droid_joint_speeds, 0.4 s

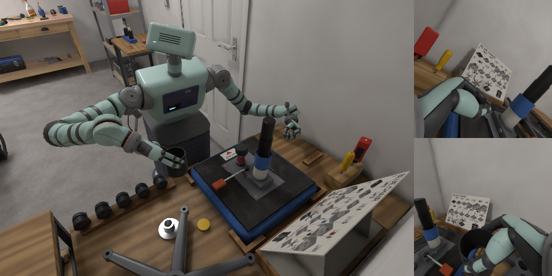R joints 67 86 -26 109 126 -60 61, 554 -201 365, -9 70 -71, 98 17 5, 68, tips 12 -1 104, 18 81 107, 3 77 106. L joints 14 36 30 98 130 -75 43, 515 359 187, 17 -98 -9, -99 -17 0, 0, tips 12 -34 104, 17 -42 105, 4 -41 105. Torso joints 120. Base. Camera 1040 -335 839, -68 36 -64, 49 87 -3

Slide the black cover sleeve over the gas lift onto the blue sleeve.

[0.82, -0.55, -0.43, -0.11, -0.29, -0.35, 0.66, 0.35, 0.000, 0.000, 0.000, 0.000, 0.000, 0.000, 0.000, 0.000, 0.000, 0.00, 0.00, 0.00, 0.00, 0.00, 0.00, 0.00, 1.00, 0.000, 0.000, 0.000, 0.000, 0.000, 0.000, 0.000, 0.000, 0.000, 0.000, 0.000, 0.000, 0.000]
